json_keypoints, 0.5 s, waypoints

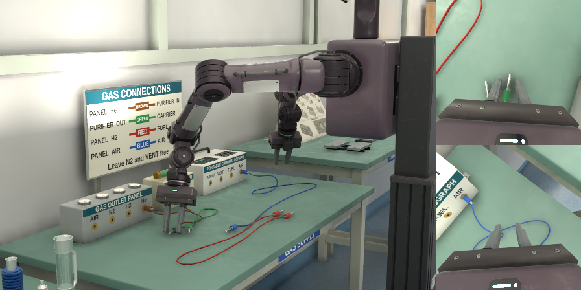R 467 -319 838, 29 -31 -91, -72 -69 0, 31. L 483 360 757, -12 40 -91, 96 28 0, 29. Base. Camera -529 1766 1307, 51 -84 -17, -85 -52 0
{"right": {"points": [432.3, -282.0, 946.8, 485.6, -301.2, 837.9, 448.3, -336.6, 838.1]}, "left": {"points": [497.7, 311.7, 865.8, 506.7, 367.0, 757.0, 460.0, 353.5, 757.0]}, "base": [0.0, 0.0, 0.000]}

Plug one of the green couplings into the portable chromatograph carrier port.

{"right": {"points": [432.2, -282.3, 946.7, 485.5, -301.5, 837.9, 448.3, -337.0, 838.1]}, "left": {"points": [498.0, 283.5, 865.9, 512.4, 337.7, 757.0, 464.6, 329.1, 757.3]}}
